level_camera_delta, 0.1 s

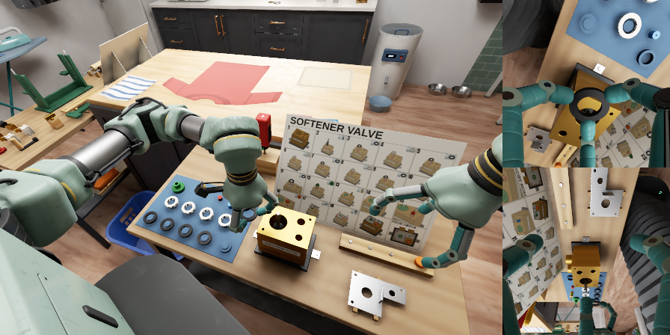R 256 408 225, -26 96 11, -78 -14 -61, 110, tips 0 -63 147, 55 31 147, -55 31 147. L -45 497 314, 0 100 0, -58 0 82, 38, tips 0 30 133, 22 -11 132, -23 -11 132. Base. Camera 651, -6 72 69, 100 8 0

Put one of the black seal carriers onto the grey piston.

R500500500500500500499i500500500m500500500 L545484503500498500485t500496498i497502499m504504498 B500500500
